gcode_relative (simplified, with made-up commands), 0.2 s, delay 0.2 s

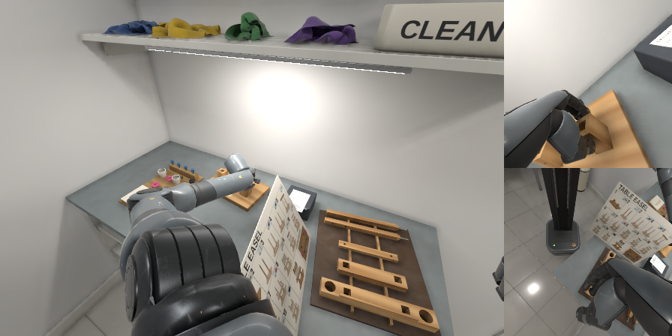R 555 35 345, 41 -41 -81, -62 53 -58, 31, tips 17 23 123, 26 70 125, 6 70 125, -15 70 121. L 341 783 75, -7 14 -99, -70 -71 -6, 34, tips 10 -25 122, 26 -72 125, 6 -78 125, -14 -66 121. Base. Head 68 35. Camera 84 83 703, 30 76 -58, 93 -37 0

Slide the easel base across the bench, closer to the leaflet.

T1 G91 G1 X0.0 Y0.0 Z0.0 A0.0 B0.0 C0.0 S30.7
T2 G91 G1 X-8.8 Y-10.7 Z0.1 A0.4 B-0.1 C1.0 S19.2
T2 M100 (thumb) 1.4 0.0 -0.9
